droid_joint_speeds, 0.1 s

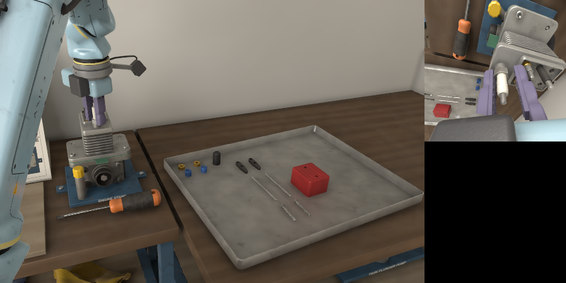R joints 47 29 34 98 -38 68 -145, 522 -198 175, 0 0 -100, 87 50 0, 23. Torso joints 479. Base. Camera -201 -146 507, 81 -33 -48, -36 -93 3

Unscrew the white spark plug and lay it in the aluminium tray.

[-0.13, -0.06, -0.19, 0.03, 0.13, -0.03, 0.71, 0.59, 0.000, 0.000, 0.000, 0.00]
